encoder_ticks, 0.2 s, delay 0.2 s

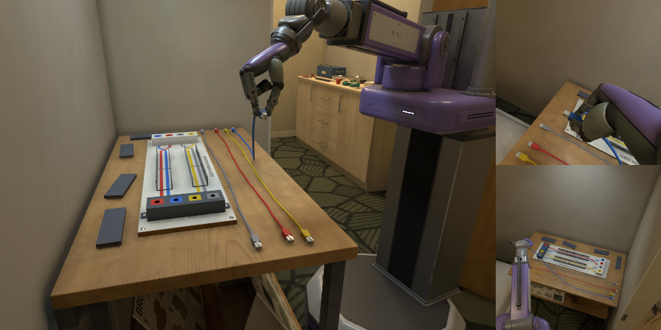R joints -16 98 26 -1 -57 33, 654 203 227, 6 34 -94, 98 -17 0, 0, tips 17 42 122, 16 64 122, 7 33 70, -8 29 64, -17 31 56. Torso joints 689. Base. Camera 943 770 349, -38 -86 -35, -91 41 0
1863,3168,26,2031,1397,2427,0,17,42,122,16,64,122,7,33,70,-8,29,64,-17,31,56,689,0,0,2048

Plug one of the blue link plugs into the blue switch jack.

1872,3169,50,2001,1379,2429,0,20,66,109,20,37,114,7,32,70,-8,29,63,-16,31,57,689,0,0,2048
